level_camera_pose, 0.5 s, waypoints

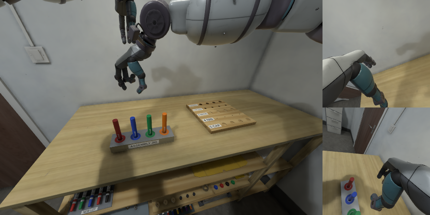R -123 166 421, 0 100 -1, -87 0 50, 38, tips 20 18 144, 22 98 145, 9 54 93. L -136 -13 555, 0 100 0, 41 0 -91, 119, tips 22 14 152, 30 -130 154, 6 -130 154. Base. Camera 1262, 0 52 86, 100 0 0
R469542355500600499413500550038t500500500i500500500m500500500 L466497389500600500541500409119t500500500i500500500m500500500 B500500500

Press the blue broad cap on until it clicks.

R469541358500600499413500550038t502500500
